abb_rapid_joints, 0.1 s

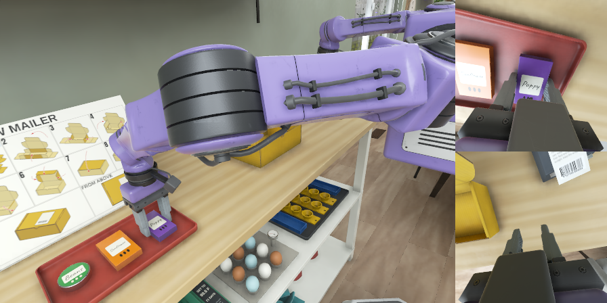R joints 109 65 75 116 -65 -95 79, 504 -256 171, 26 0 -97, 1 -100 0, 36. L joints 113 71 44 87 -59 -78 37, 491 483 19, 0 0 -100, 7 -100 0, 49. Torso joints 759. Base. Camera -9 668 423, 68 -59 -43, -69 -72 -10
T_ROB_R: MoveAbsJ [109.5,64.5,74.8,116.0,-64.5,-94.6,79.4], vmax, fine, tool0;
T_ROB_R: g_MoveTo 36.4;
T_ROB_L: MoveAbsJ [112.7,71.1,43.9,87.0,-58.6,-78.1,37.2], vmax, fine, tool0;
T_ROB_L: g_MoveTo 49.1;
Set_torso [758.6];
Set_base [0.0,0.0,0.0];

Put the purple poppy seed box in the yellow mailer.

T_ROB_L: MoveAbsJ [114.7,71.8,44.1,87.8,-58.0,-80.6,38.3], vmax, fine, tool0;
T_ROB_L: g_MoveTo 46.5;
Set_base [-0.1,0.0,0.0];
